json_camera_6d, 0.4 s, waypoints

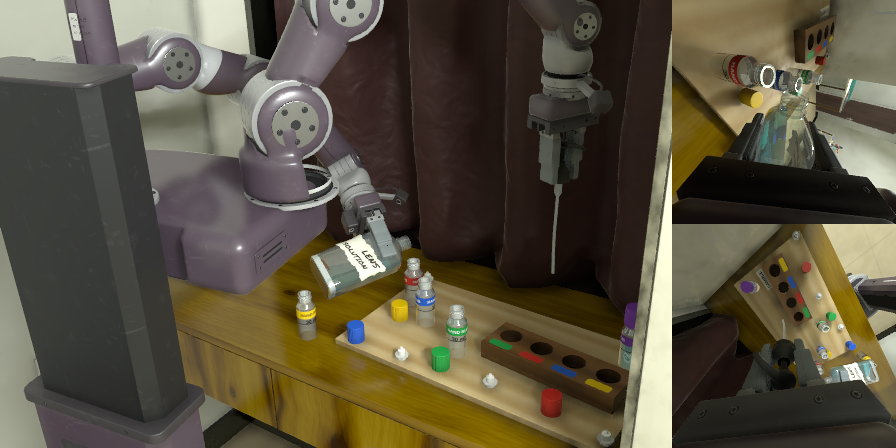R 341 -79 1143, 5 91 42, -89 23 -39, 30. L 90 67 1379, 32 82 -47, 9 -52 -85, 56. Base. Camera 770, -6 -91 -42
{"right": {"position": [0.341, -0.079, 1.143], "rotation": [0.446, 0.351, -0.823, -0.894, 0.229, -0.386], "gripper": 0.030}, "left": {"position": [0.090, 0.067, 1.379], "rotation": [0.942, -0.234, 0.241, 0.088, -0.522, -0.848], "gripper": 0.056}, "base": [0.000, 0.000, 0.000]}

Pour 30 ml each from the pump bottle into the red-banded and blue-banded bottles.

{"right": {"position": [0.340, -0.080, 1.143], "rotation": [0.446, 0.351, -0.823, -0.893, 0.229, -0.386], "gripper": 0.024}, "left": {"position": [0.093, 0.078, 1.382], "rotation": [0.938, -0.199, 0.283, 0.140, -0.530, -0.836], "gripper": 0.046}, "base": [0.000, 0.000, 0.000]}
